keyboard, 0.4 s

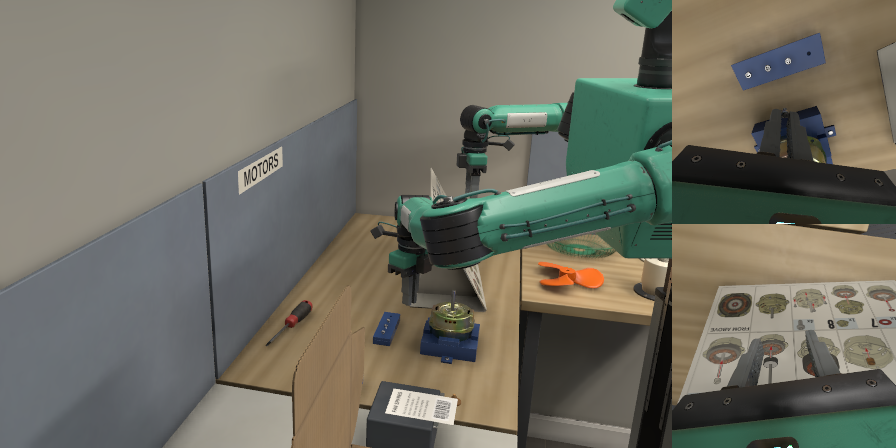R 381 492 1700, 0 100 -1, 1 -1 -100, 50. L 171 626 1306, -1 100 0, 70 1 71, 8. Base. Camera 1563, 0 32 95, 100 0 0

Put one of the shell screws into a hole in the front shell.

L> d65 r23 s58 e10 x1
